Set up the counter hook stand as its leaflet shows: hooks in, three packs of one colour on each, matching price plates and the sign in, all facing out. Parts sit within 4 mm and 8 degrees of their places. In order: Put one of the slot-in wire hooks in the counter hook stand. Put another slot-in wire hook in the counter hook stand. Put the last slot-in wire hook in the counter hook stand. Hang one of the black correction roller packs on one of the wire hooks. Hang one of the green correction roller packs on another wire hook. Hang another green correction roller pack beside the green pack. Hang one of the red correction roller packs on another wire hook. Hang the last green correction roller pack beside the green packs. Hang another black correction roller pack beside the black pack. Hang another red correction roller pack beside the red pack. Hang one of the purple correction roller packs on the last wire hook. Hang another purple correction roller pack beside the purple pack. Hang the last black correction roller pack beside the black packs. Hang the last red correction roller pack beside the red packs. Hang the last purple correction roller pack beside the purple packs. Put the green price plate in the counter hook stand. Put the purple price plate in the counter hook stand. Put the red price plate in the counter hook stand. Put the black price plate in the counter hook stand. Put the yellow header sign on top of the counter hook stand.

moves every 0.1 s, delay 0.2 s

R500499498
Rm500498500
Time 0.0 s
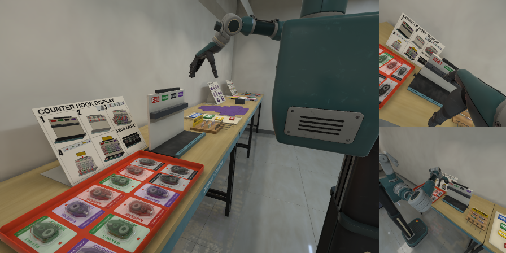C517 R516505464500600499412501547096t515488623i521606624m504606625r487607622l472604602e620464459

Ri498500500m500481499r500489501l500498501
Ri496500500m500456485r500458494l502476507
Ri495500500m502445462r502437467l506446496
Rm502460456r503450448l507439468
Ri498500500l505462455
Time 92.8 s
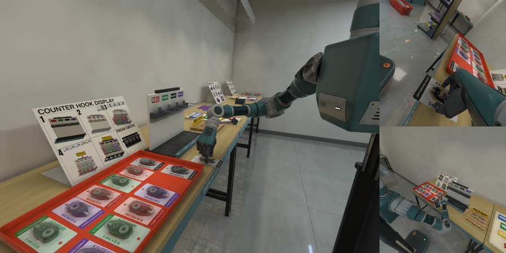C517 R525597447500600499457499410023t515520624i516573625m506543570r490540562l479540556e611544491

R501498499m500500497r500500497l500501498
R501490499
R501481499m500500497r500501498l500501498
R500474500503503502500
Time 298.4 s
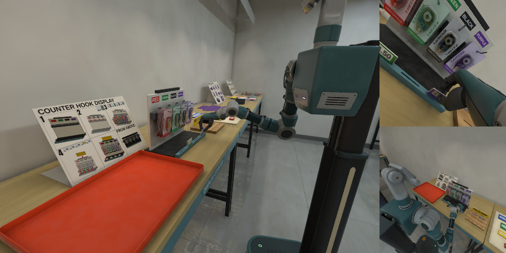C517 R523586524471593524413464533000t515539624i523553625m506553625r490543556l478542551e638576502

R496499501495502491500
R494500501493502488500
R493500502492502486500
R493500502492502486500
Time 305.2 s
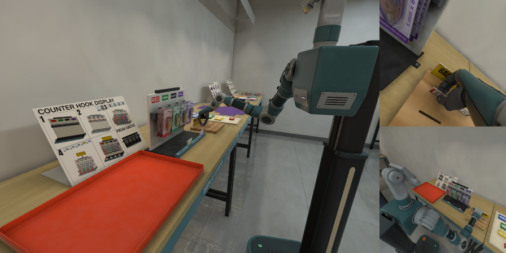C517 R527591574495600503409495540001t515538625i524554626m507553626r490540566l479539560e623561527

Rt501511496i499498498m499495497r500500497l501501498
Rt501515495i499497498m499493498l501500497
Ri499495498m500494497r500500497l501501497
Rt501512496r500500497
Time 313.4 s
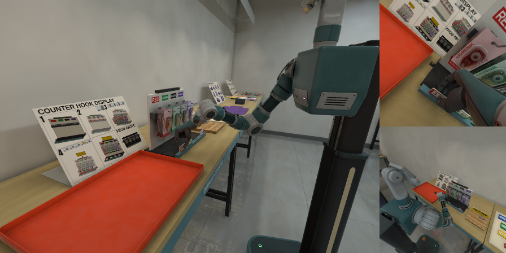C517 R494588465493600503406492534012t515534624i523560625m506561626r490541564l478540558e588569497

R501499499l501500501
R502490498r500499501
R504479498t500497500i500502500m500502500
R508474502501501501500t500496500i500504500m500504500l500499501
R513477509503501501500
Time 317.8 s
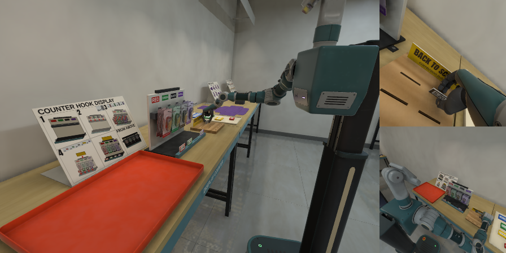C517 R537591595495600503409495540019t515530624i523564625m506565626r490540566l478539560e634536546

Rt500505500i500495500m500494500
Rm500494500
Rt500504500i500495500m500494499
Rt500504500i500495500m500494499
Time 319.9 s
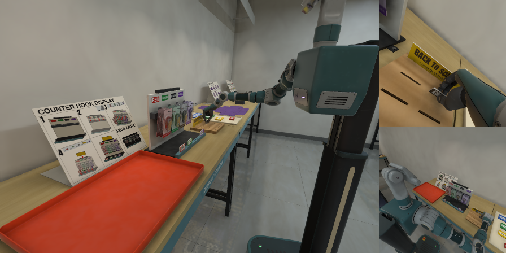C517 R537589595495600503409495540000t515539624i524553625m506553625r490540557l479540552e635535547

R498472480505496506500
R495477468507493509500r499501499l500501499
R492483454505489512500
R490487444503487514500
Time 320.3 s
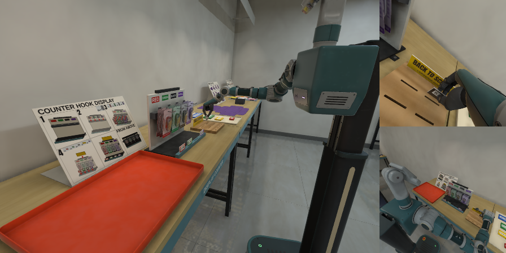C517 R536578590489599507408487536000t515539624i524553625m506552625r490541557l478541552e642532547

R488493438499486514500e518519485
R486496437497488513500e511518486
R484499437498493509500e503524484
R483503435500498505500e494535478
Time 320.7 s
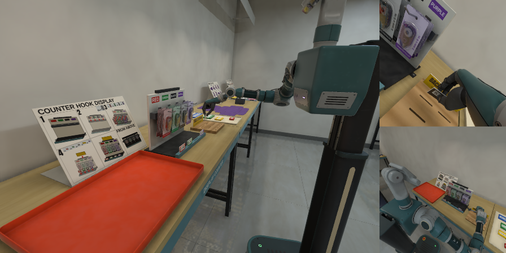C517 R531573567470595505407469519000t515539624i524553625m506552625r490542556l478542551e649539542

R481506434503504501500e484546471
R481507434505508499500e474551463
R480507435506510498500e466551456
R481507436506511498500e462546452
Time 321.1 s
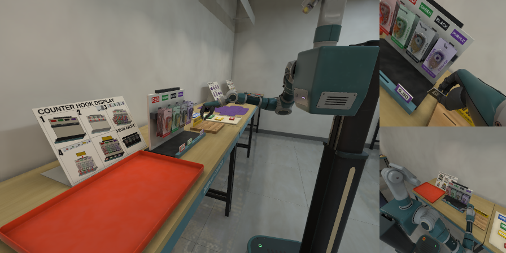C517 R524575540464593506409464518000t515539624i524553625m506552625r490542556l478542551e643557530

R482507439506511498500e462538453
R484506446506510498500e465529455
R487507457505507498500
R491510469503505498500
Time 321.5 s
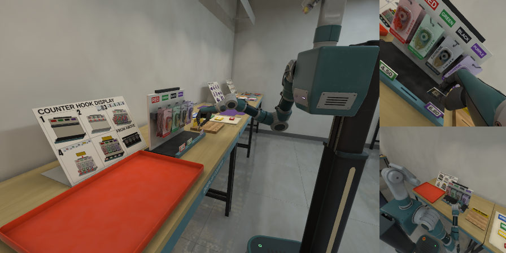C517 R517577515468593519411464529000t515539624i524553625m506552625r490542556l478542551e629574509

R496515482
R499515492501501500500
R501511497
hold
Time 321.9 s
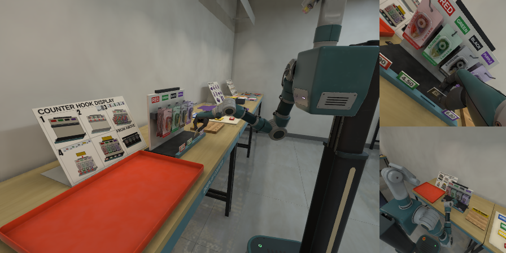C517 R514582504471593524413464533000t515539624i524553625m506552625r490542556l478542551e625577500

hold
hold
hold
hold
hold
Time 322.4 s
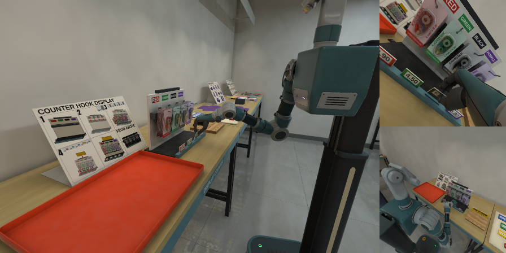C517 R514584504471592525413464533000t515539624i524553625m506552625r490542556l478542551e626577500

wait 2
R500500500
R500502501501499500500
R500504501
R501505500
R501504499
R501504499
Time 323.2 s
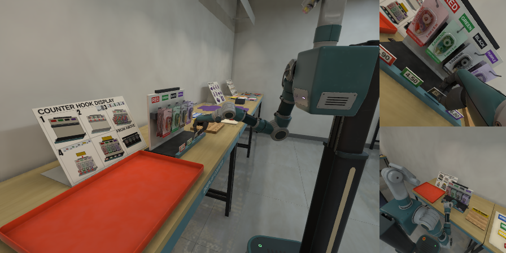C517 R514585504471592525412464532000t515539624i524553625m506552625r490542556l478542551e627577501

R501503498
R502502498
R501501498499500498500
R500500499498500496500
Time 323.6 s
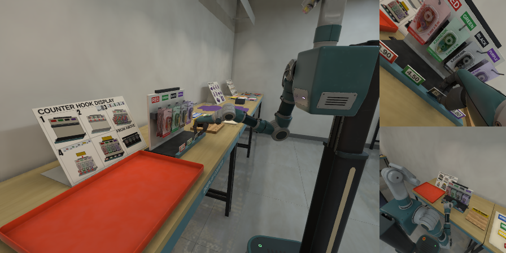C517 R514587504471592525412464532000t515539624i524553625m506552625r490542556l478542551e627577500

R497500500497500492500
R495500501495501488500
R493499502494501485500t500511496i498493497m500494496r500501500
R493499502493502485500
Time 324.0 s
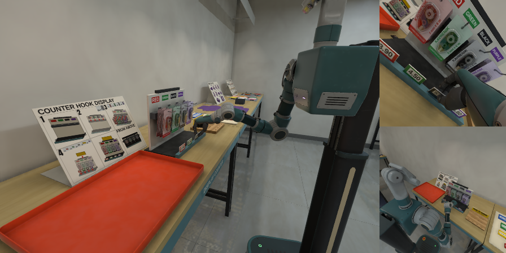C517 R514587504478595522410472533000t515539624i524553625m506552625r490542556l478542551e621577501

R494500501495501488500
R497501499497501493500
R500503499498500498500t501512496i499495498m500494497
R502504501495500502500
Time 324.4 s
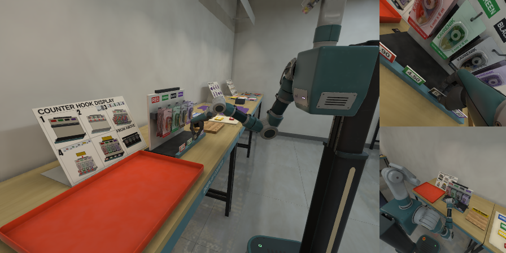C517 R512588505497599516407492536000t514539624i523552625m506552624r490543556l478542551e610575502

R503504502493500504500
R503503503493500505500
R502502502494500504500
hold
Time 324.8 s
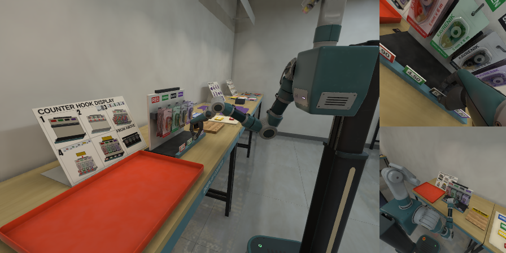C517 R512589505495600508407493537000t515539624i524553625m507552625r490543556l478542551e613576502

hold
hold
hold
R501500499
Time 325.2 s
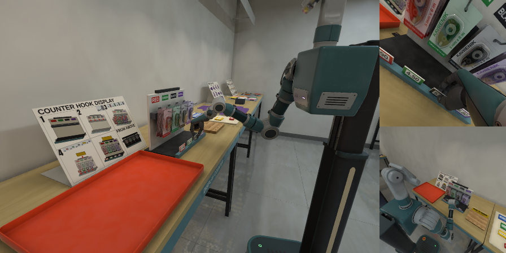C517 R512590506493600504407492537000t515539624i524553625m507552625r490543556l478542551e614576502

R501501499
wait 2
Rt500507498i499497499m500497499
Rt500501500i500499500m500499500
Rt500499500i500501500m500501500
Rt500498500i500502500m500502500
Rt500498500i500503500m500502500
Rt500498500i500503500m500503500
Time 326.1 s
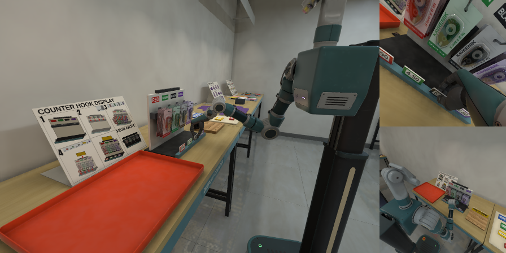C517 R512590506493600504407492537001t515537624i524554625m507553625r490543556l478542551e615576502

Rt500497500i500504500m500505500r500499501l500499501
Ri500504500m500505500r500497503l500500503
Rr500498506l500499504
Rr500499504l501498506
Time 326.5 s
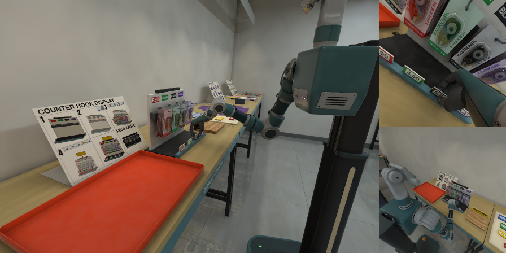C517 R512590506493600504407492537008t514535624i524558625m507558625r490542557l478542551e615576502

Rr500500503
Rr500500502l500500502
Rr500500502l500500502
Rm499500500r500500502
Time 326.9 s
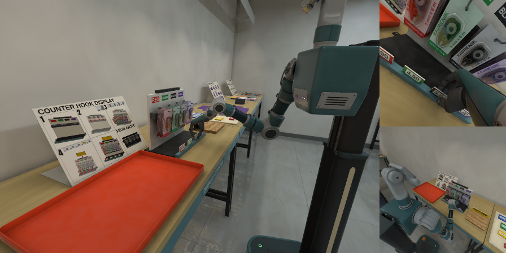C517 R512590506493600504407492537011t514534624i524560625m507560625r490540562l478540558e615576502

Rr500500502l501499502
R502494499r500500502
R503483498r500500502
R506475501500500501500t500496500i500504500m500504500
R510473508501499504500e506495513
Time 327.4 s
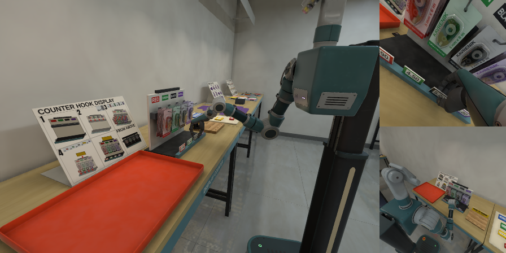C517 R513588506493600504407492537011t515534624i524560625m506560625r490540566l479539560e614576502

R515477520501498507500
R521483534502498511500
R523488546503498513500
R524489555505498513500
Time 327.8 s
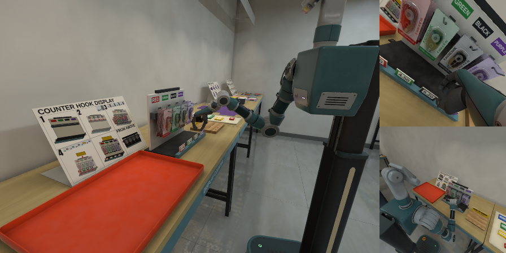C517 R517578514483599505408483535019t514530624i524564625m506564625r490540566l479539560e621574508

R520489560506500509500
R514489562508502503500
R507489563510504497500
R501490563511506491500
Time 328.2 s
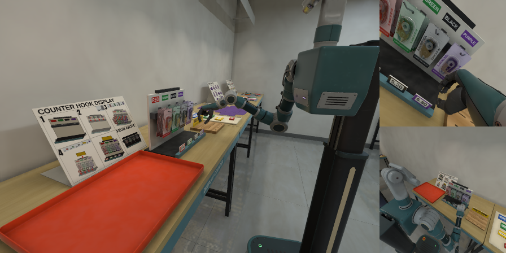C517 R524575535471595510411469533019t514530624i524564625m506564625r490540566l479539560e634570515

R497491564508507488500
R494493564501505488500
R494494563494503491500
R494496559489501494500
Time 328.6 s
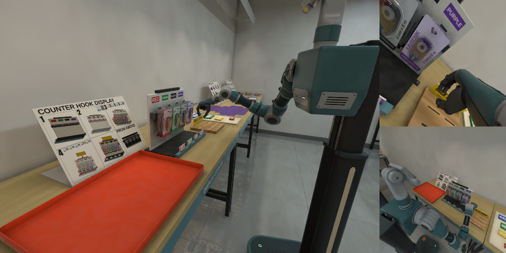C517 R523571566486596523410478537019t514530624i524564625m506564625r490540566l479539560e627558531

R495499549487500496500
R495504537488500498500
R497510523491500499500
R499515510
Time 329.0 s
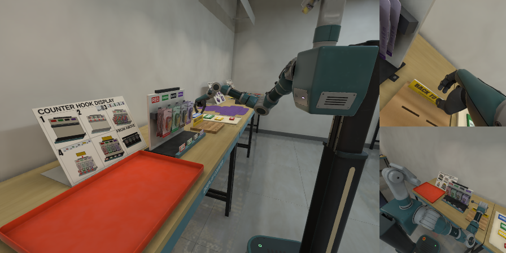C517 R520572587495600507409492540019t514530624i524564625m506564625r490540566l479539560e615548539

R500514502499499500500
R501508499
hold
hold
